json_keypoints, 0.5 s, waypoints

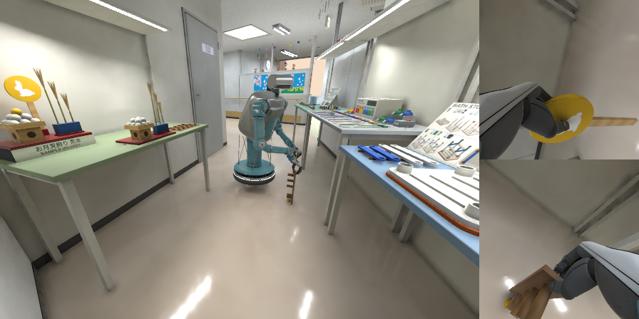R 485 -73 333, -10 -1 -99, 97 20 -10, 6, tips 15 32 124, 21 53 125, 4 54 124. L 372 311 347, -9 46 -88, -99 -16 2, 3, tips 14 -35 124, 19 -53 126, 3 -54 125. Base. Camera 892 -1545 1036, -54 76 -37, 82 57 -1
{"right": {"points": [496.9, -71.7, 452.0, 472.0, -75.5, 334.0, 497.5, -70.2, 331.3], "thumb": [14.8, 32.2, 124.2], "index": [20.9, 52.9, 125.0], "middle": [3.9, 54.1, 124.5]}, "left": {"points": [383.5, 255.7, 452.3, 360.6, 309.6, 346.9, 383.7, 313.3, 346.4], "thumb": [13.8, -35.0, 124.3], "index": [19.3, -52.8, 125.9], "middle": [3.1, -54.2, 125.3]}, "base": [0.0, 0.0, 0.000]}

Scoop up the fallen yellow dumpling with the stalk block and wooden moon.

{"right": {"points": [497.0, -71.5, 453.1, 475.0, -74.7, 334.8, 494.5, -70.7, 332.7], "thumb": [21.1, 63.1, 111.2], "index": [18.6, 30.6, 112.9], "middle": [4.4, 47.1, 121.2]}, "left": {"points": [383.3, 255.5, 452.9, 362.1, 309.6, 347.4, 381.9, 312.9, 347.0], "thumb": [15.0, -59.3, 114.5], "index": [19.5, -36.5, 118.9], "middle": [3.9, -47.7, 122.1]}, "base": [-27.2, -6.6, 0.000]}
